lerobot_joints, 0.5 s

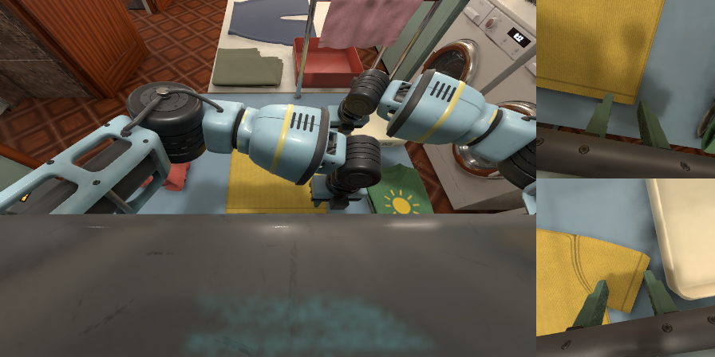R joints 97 42 -85 97 60 -74 58, 582 -220 851, 33 0 -94, 0 -100 0, 48. L joints 105 -13 -100 89 81 -81 103, 329 -156 847, 0 -1 -100, 0 -100 1, 34. Torso joints 427. Base. Head 0 63. Camera 166 0 1316, 45 0 -89, 0 -100 0
{"right_j1.pos": 97.1, "right_j2.pos": 41.8, "right_j3.pos": -85.3, "right_j4.pos": 96.6, "right_j5.pos": 59.9, "right_j6.pos": -74.1, "right_j7.pos": 57.9, "right_grip.pos": 44, "left_j1.pos": 104.9, "left_j2.pos": -13.0, "left_j3.pos": -100.1, "left_j4.pos": 88.8, "left_j5.pos": 80.7, "left_j6.pos": -81.3, "left_j7.pos": 103.1, "left_grip.pos": 31, "t1.pos": 427.1, "forward.pos": 0.0, "left.pos": 0.0, "turn_left.pos": 0.0, "pan.pos": 0.0, "tilt.pos": 63.1}

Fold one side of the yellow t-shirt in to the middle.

{"right_j1.pos": 95.4, "right_j2.pos": 41.4, "right_j3.pos": -87.1, "right_j4.pos": 94.8, "right_j5.pos": 58.5, "right_j6.pos": -70.5, "right_j7.pos": 58.2, "right_grip.pos": 41, "left_j1.pos": 103.6, "left_j2.pos": -13.4, "left_j3.pos": -102.6, "left_j4.pos": 87.4, "left_j5.pos": 79.7, "left_j6.pos": -78.9, "left_j7.pos": 102.5, "left_grip.pos": 31, "t1.pos": 427.0, "forward.pos": 0.0, "left.pos": -0.1, "turn_left.pos": 0.0, "pan.pos": 0.0, "tilt.pos": 63.1}
